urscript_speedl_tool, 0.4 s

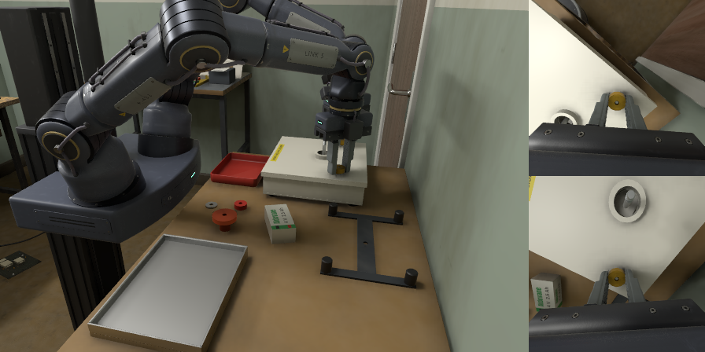R 165 321 732, 0 100 0, 93 0 38, 25. L 208 322 911, 0 100 0, 93 0 38, 25. Base. Camera 1254, 0 43 90, 100 -1 0

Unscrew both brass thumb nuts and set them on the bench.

speedl(in_tool([0.002, 0.001, -0.001, 0.00, 0.00, -0.15]), a=5) # right
rq_move(172) # right
speedl(in_tool([0.002, 0.001, 0.000, 0.00, -0.01, -0.16]), a=5) # left
rq_move(172) # left
set_base([0.000, 0.000, 0.000])
